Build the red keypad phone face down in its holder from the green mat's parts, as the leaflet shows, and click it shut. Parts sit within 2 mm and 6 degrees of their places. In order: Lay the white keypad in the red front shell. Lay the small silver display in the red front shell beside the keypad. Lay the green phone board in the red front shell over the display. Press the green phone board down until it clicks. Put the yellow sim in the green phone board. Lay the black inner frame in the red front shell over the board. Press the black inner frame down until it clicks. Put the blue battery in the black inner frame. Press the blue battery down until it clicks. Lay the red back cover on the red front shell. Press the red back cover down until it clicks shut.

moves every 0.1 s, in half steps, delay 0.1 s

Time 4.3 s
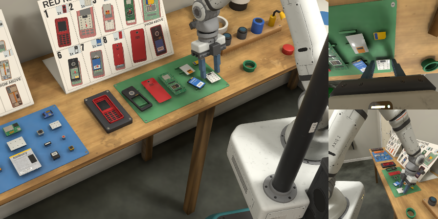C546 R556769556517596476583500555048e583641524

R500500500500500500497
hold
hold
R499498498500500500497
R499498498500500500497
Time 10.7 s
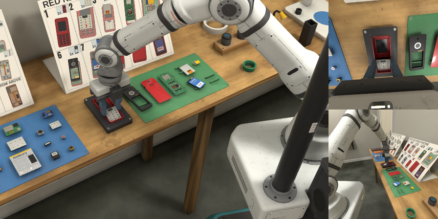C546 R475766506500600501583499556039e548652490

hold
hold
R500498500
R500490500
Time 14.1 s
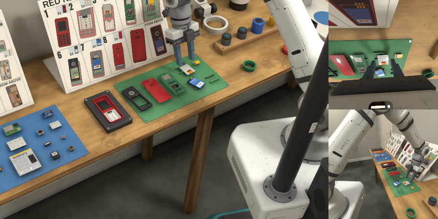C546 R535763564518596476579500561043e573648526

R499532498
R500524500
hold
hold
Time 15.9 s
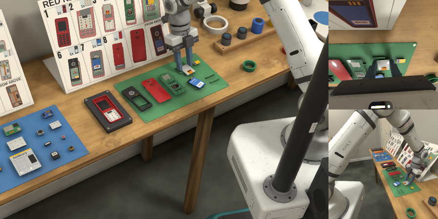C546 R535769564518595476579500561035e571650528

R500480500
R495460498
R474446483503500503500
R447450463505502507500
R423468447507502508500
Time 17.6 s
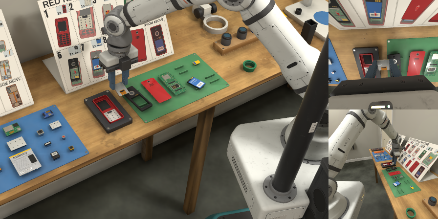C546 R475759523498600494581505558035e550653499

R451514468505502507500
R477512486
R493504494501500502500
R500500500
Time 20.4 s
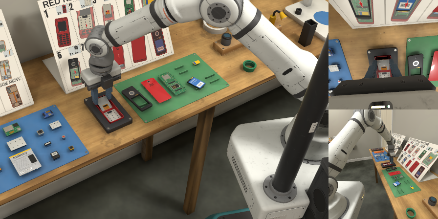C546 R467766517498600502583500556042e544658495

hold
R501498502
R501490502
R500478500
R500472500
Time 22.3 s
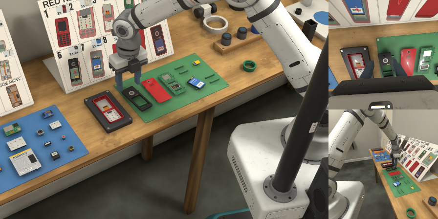C546 R492761531502600496583500555053e558646503

R591500550494500496500
R591500550494500496500
R591500550494500496500
R586502548493500494500
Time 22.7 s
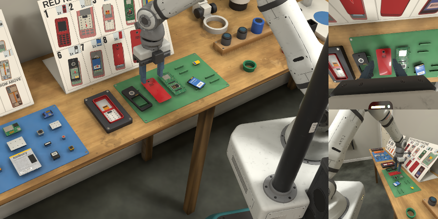C546 R510761542505600492583501555053e567642509

R567506538
R544512523
R522510511499500498500
hold
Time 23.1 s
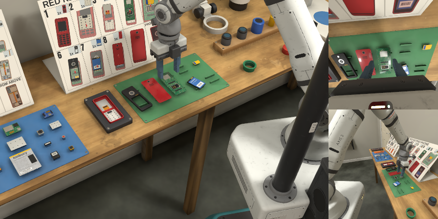C546 R521763547507599490583500555053e571641512

hold
hold
R499514498
R499530498
R499534498
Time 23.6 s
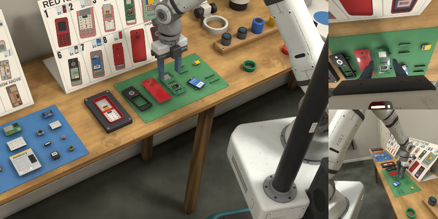C546 R521765547507599490583500555053e569643513

R499524498
R501512497
hold
R500500500
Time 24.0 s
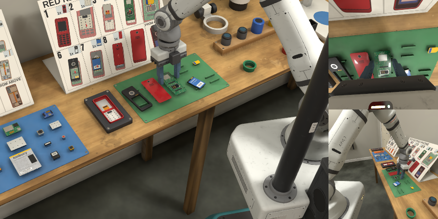C546 R520769547507599490583500555053e568644514

R500500500500500500497
hold
hold
R500498500500500500497
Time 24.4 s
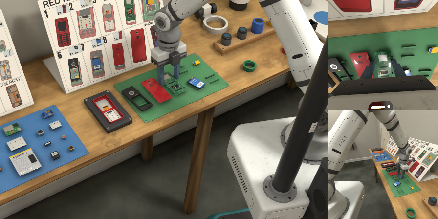C546 R520769547507599490583500555050e568644514

hold
R500500500500500500497
hold
R500500500500500500497
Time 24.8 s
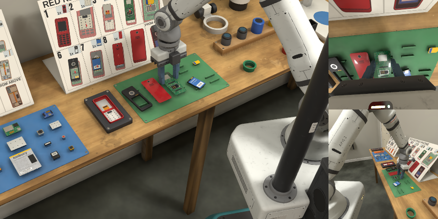C546 R520769547507599490583500555044e568644514

hold
R500500500500500500497
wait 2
R500480500500500500497
R497458497
R474444483501500502500
R445448464501500504500
R417468449504500505500
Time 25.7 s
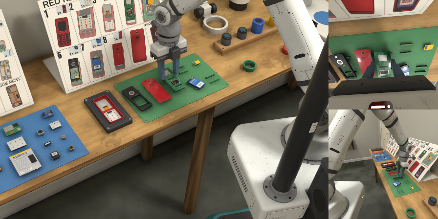C546 R517761545506599490583500555044e570641510

R406488438505500507500
R401502434503500507500
R401504434503498507500
R401504436503498507500
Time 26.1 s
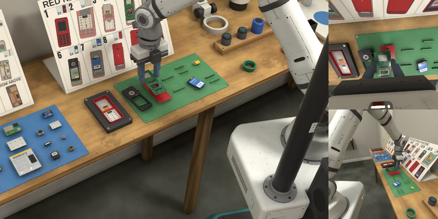C546 R498759533502600493583503555044e562644503

R401504436503500507500
R399502435502500510500
R404504437502500510500
R424510451
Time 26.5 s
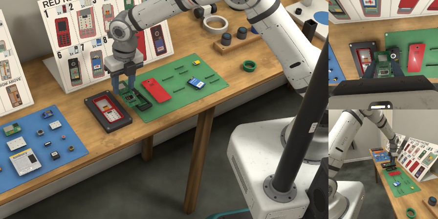C546 R478759519497600495583506556044e552650497

R448516467501500504500
R474512484
hold
hold
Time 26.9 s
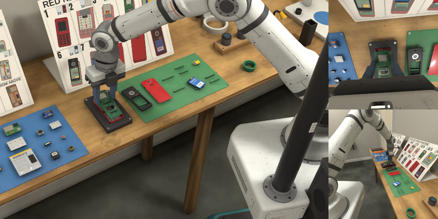C546 R469762513495600496583507556044e548653495

hold
hold
R501506502
R501512504
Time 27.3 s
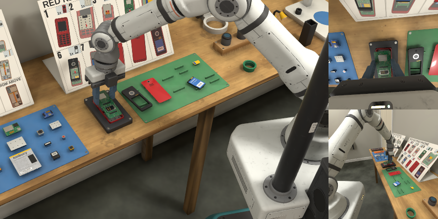C546 R469762513494600496583507556044e548653495

R501516502
R501512502
R502506499
hold
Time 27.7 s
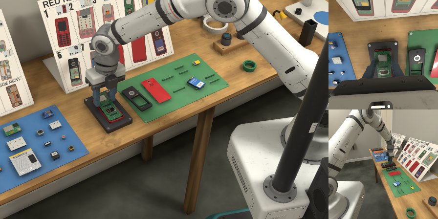C546 R469764514494600495583507556044e547655495

R503498501501500502500
R503500501
R503500501502500495500
R502502499506502489500
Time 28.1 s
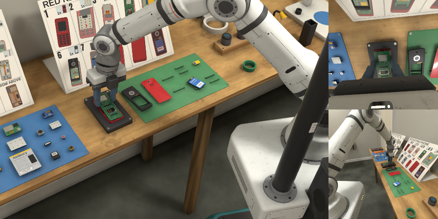C546 R470764514495600496583507556044e547654495

R501502497506502489500
R503502497506500493500
R503500497503500497500
hold
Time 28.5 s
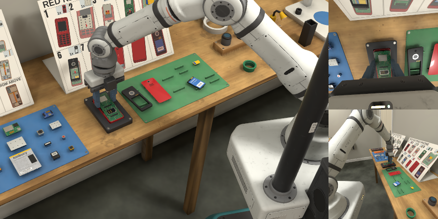C546 R470765513500600500584500555044e546656494

R501504497
R501508497
R502508499
hold
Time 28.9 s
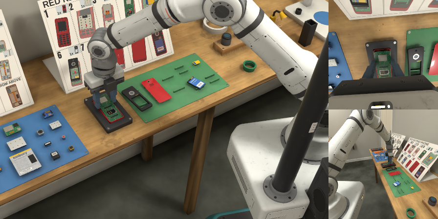C546 R470766513500600500584500555044e545656494

hold
hold
R502502499500500500507
hold
hold
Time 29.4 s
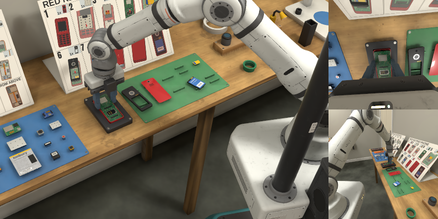C546 R470766513500600500584500555050e545656494

hold
R499496498
R500494496
R504494494500500500460
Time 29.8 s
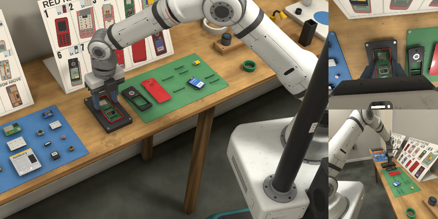C546 R470766513500600500584500555051e545656494

R506498493500500500460
R506498493500500500460
R505498491500500500465
R505500491
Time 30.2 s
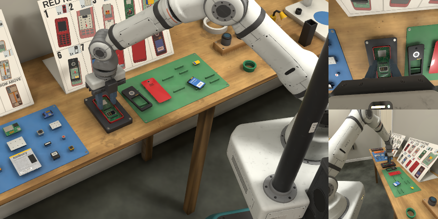C546 R471765511500600500583500555025e546655493

R504504494
R503510497
R501516497
R501516497
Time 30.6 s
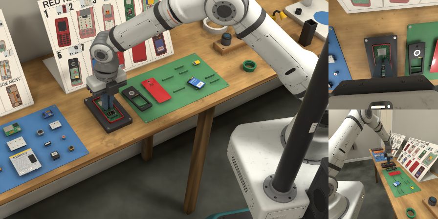C546 R472767510500600500584500555006e546655492

hold
hold
R500514500
R500524500
R500534500
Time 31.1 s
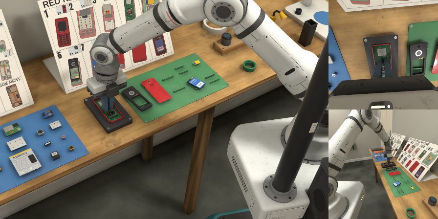C546 R472768510500600500584500555006e545656493

R502542499
R502542499
hold
R500532500
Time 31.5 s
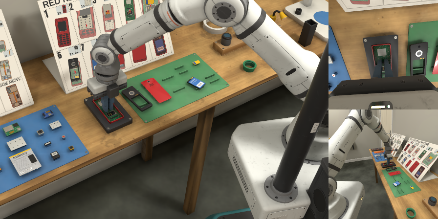C546 R472768510499600501584500555006e545656493

R500522500
R500512500
R500504500
R500502500
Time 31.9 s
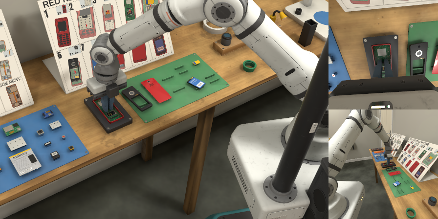C546 R472768510500600500584500555006e546656493

hold
hold
R500480500
R504462505500502500516
R522460517503512501500
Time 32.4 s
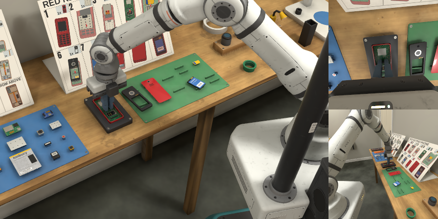C546 R472764510500600500584500555006e547654492

R544478534502524499500
R558490548504532499500
R563496555504538499500
R567500555506540498500
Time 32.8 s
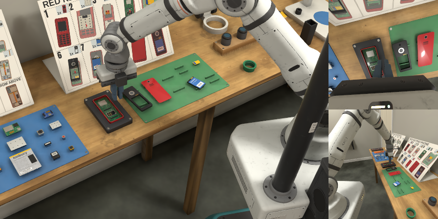C546 R482761519501600502593499537006e554648495

R568500557506540498500
R568500557506538498500
R568498557506540500500
R567500555506540500500
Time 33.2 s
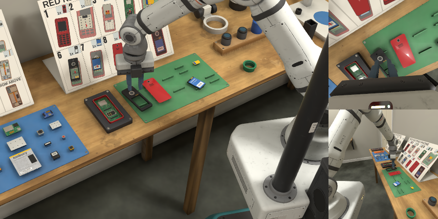C546 R496762531502600505600497509022e560644500

R567500555506540498500
R567500555506538498500
R567500555506538498500
R569498554504540499500
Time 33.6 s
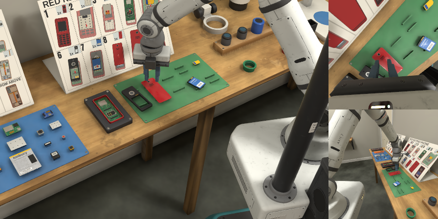C546 R509762542505600508598496482022e567640504

R567500555504540499500
R568500557506540498500
R567500555506538498500
R569500554506538498500
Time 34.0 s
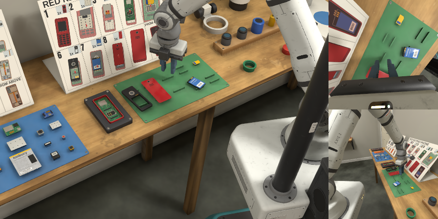C546 R523762553508599509589497455022e572639509

R567498555506540498500
R567498555506540498500
R567500555506540498500
R569500554506538500500
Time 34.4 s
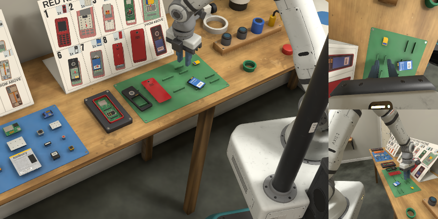C546 R537761564512599510574498432022e578638514

R565500554506538500500
R551508542504530499500
R535518527504520499500
R516516513
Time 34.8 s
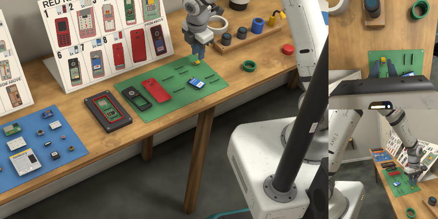C546 R547763573514599510557500418022e582639519

hold
R500500500500500500500
hold
hold
R499512498500502500500
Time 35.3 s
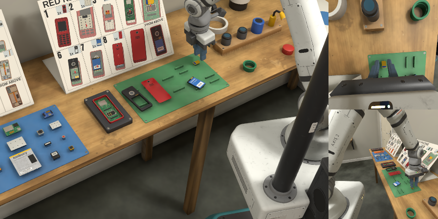C546 R548764574514598510557500417022e582639520

R499524496500504500500
R499528496
R499520498
R500512500
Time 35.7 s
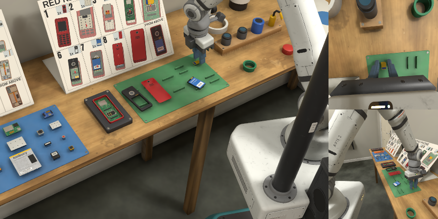C546 R548769573514598510555500417022e580641522

hold
R500500500
R501498497500500500497
hold
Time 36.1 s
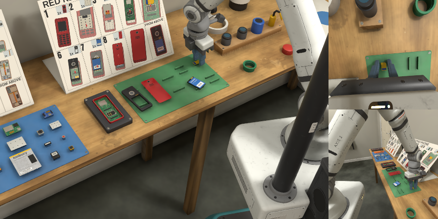C546 R548769573514598510555500417022e579641522

R500500500
hold
R500500500500500500497
hold
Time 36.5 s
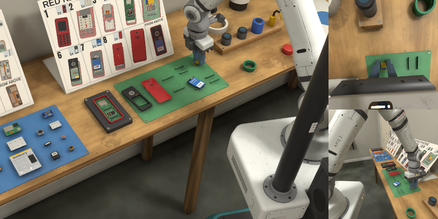C546 R548769573514598510555500417016e579641522

R500500500500500500497
hold
R500500500500500500497
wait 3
R500478500
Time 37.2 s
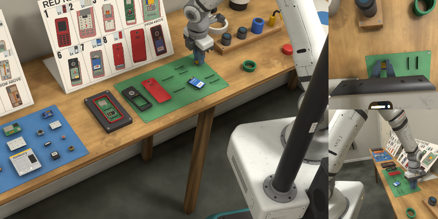C546 R548769573514598510555500417014e579641522

R496458495
R476444477501500497500
R452450455502500495500
R429470436505500491500
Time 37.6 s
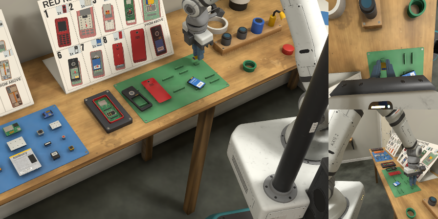C546 R543760569516598510555500417014e580637516

R418492425507500491500
R414504420506500489500
R414506420504500490500
R416506419505500491500
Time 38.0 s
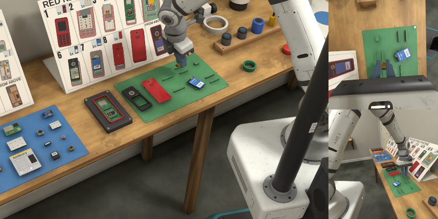C546 R526759553523596515555500416014e570639508

R416508419505500491500
R414506420505500491500
R414506420505500491500
R414506420505500491500
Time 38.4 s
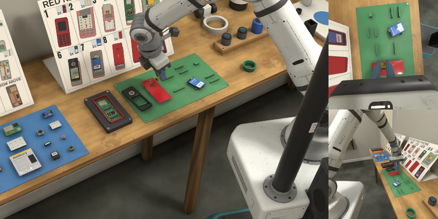C546 R509761537529594519555500416014e558645500

R414506420505500491500
R414506420505500491500
R414506420507500491500
R414506420507500491500
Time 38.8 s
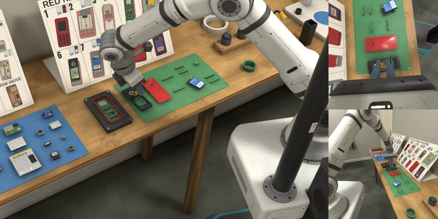C546 R492762520535591523555500416014e546655491

R418506425505500491500
R435512440504500494500
R458516459503500497500
R479514480
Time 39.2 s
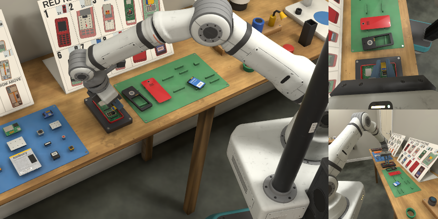C546 R479764508540588526555500416014e536667484

R493504494
hold
hold
R500500500
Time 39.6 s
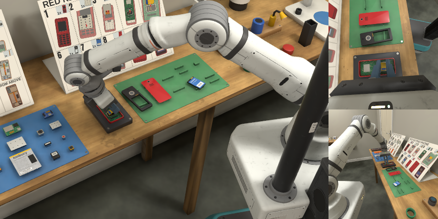C546 R478765507539588526555500416014e535668483

hold
R498506501
R499510503
R499512503498500501500
R498508501
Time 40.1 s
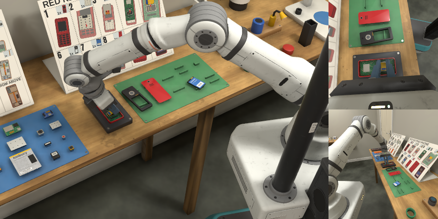C546 R478766507539588526555500416014e535668484

hold
hold
R499502498
hold
hold
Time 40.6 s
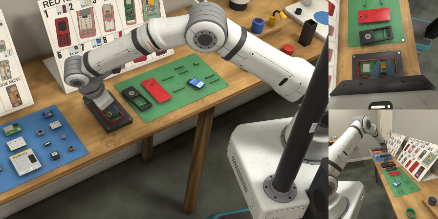C546 R477767507539588526555500416014e535669484

R497500499500500500505
hold
R500500500
hold
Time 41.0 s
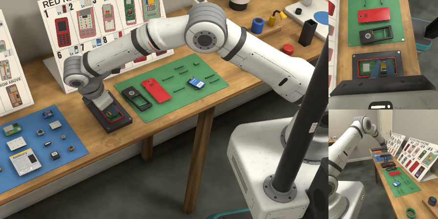C546 R477767507539588526555500416019e535669483

R500500500501500502500
R498496501495500509500
R496494500490500517489
R494492500483500526500
